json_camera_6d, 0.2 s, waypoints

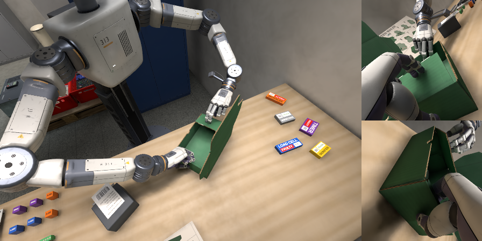R 30 186 716, 60 58 55, 49 -81 31, 3, tips 10 40 121, 19 57 124, 1 58 124, -10 44 57, -22 42 51. L 149 -16 791, -17 87 47, 51 -33 80, 77, tips 15 -1 124, 24 -93 125, 7 -92 125, -10 -40 66, -21 -39 59. Base. Camera 726, -11 -60 -79
{"right": {"position": [0.030, 0.186, 0.716], "rotation": [-0.631, -0.083, 0.771, 0.490, -0.814, 0.314], "gripper": 0.003, "thumb": [0.010, 0.040, 0.121], "index": [0.019, 0.057, 0.124], "middle": [0.001, 0.058, 0.124], "ring": [-0.010, 0.044, 0.057], "little": [-0.022, 0.042, 0.051]}, "left": {"position": [0.149, -0.016, 0.791], "rotation": [-0.844, -0.372, 0.388, 0.510, -0.327, 0.796], "gripper": 0.077, "thumb": [0.015, -0.001, 0.124], "index": [0.024, -0.093, 0.125], "middle": [0.007, -0.092, 0.125], "ring": [-0.010, -0.040, 0.066], "little": [-0.021, -0.039, 0.059]}, "base": [0.000, 0.000, 0.000]}

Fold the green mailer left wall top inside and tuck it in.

{"right": {"position": [0.031, 0.190, 0.719], "rotation": [-0.633, -0.089, 0.769, 0.492, -0.813, 0.311], "gripper": 0.000, "thumb": [0.021, 0.075, 0.101], "index": [0.020, 0.037, 0.115], "middle": [0.005, 0.041, 0.115], "ring": [-0.011, 0.043, 0.057], "little": [-0.022, 0.042, 0.051]}, "left": {"position": [0.149, -0.001, 0.800], "rotation": [-0.843, -0.367, 0.394, 0.524, -0.389, 0.758], "gripper": 0.078, "thumb": [0.015, -0.001, 0.124], "index": [0.024, -0.094, 0.126], "middle": [0.006, -0.094, 0.125], "ring": [-0.010, -0.040, 0.066], "little": [-0.021, -0.039, 0.060]}, "base": [0.000, 0.000, 0.000]}
